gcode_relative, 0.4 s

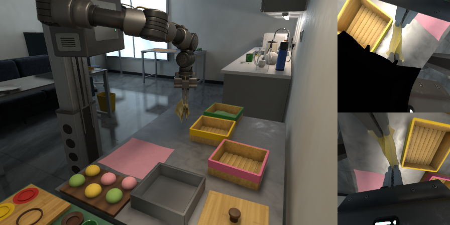R 520 16 194, 1 0 -100, 98 18 1, 3. L 502 105 196, 8 -38 -92, -98 -18 -1, 2. Base. Camera 711 -993 548, -25 89 -38, 96 26 -1

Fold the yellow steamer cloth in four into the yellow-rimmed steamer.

T1 G91 G1 X7.3 Y-4.3 Z8.2 A5.0 B-5.8 C-12.3 S0.0
T2 G91 G1 X26.9 Y-2.7 Z6.7 A5.2 B-5.9 C-12.4 S0.0
